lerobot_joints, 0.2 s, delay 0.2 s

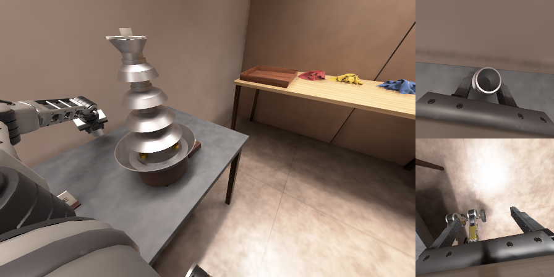R joints 128 66 -110 109 -71 99 -138, 387 -308 253, 0 0 -100, 0 -100 0, 110. L joints 93 88 -116 54 -113 46 62, 314 828 79, 13 63 -77, 98 -20 0, 47. Torso joints 300. Base. Head 31 38. Camera 114 45 466, 67 41 -61, 52 -85 0
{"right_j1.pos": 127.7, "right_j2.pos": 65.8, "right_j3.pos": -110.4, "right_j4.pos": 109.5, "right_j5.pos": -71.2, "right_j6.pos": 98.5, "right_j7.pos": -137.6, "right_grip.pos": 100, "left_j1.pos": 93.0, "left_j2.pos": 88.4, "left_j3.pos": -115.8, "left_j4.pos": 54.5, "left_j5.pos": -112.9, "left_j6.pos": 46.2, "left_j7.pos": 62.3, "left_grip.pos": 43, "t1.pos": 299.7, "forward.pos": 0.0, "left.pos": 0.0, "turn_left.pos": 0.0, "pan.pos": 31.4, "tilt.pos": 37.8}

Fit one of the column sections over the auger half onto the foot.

{"right_j1.pos": 127.6, "right_j2.pos": 65.9, "right_j3.pos": -110.4, "right_j4.pos": 109.5, "right_j5.pos": -71.2, "right_j6.pos": 98.5, "right_j7.pos": -137.7, "right_grip.pos": 100, "left_j1.pos": 102.5, "left_j2.pos": 89.7, "left_j3.pos": -102.2, "left_j4.pos": 60.8, "left_j5.pos": -124.3, "left_j6.pos": 68.7, "left_j7.pos": 61.6, "left_grip.pos": 34, "t1.pos": 299.8, "forward.pos": -0.1, "left.pos": 0.0, "turn_left.pos": 0.0, "pan.pos": 31.4, "tilt.pos": 37.8}
